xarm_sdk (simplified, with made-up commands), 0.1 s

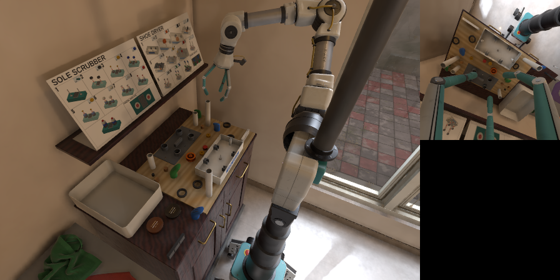R 439 -281 424, 16 7 -99, 0 100 7, 71, tips 0 -42 200, 36 21 199, -36 21 199. Base. Camera 44 551 1019, 33 -64 -69, -89 -46 0
arm.set_servo_cartesian([438.6, -281.0, 424.0, 175.8, 8.9, 179.4])
arm.set_gripper_position(344)
arm.move_thumb(0.0, -41.9, 199.6)
arm.move_index(36.1, 20.9, 199.4)
arm.move_middle(-36.1, 20.9, 199.4)
base.move(0.0, 0.0, 0.0)

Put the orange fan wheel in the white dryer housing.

arm.set_servo_cartesian([437.2, -334.4, 419.5, 173.8, 12.4, 180.3])
arm.set_gripper_position(342)
arm.move_thumb(0.0, -41.7, 199.6)
arm.move_index(35.9, 20.9, 199.3)
arm.move_middle(-35.9, 20.9, 199.3)
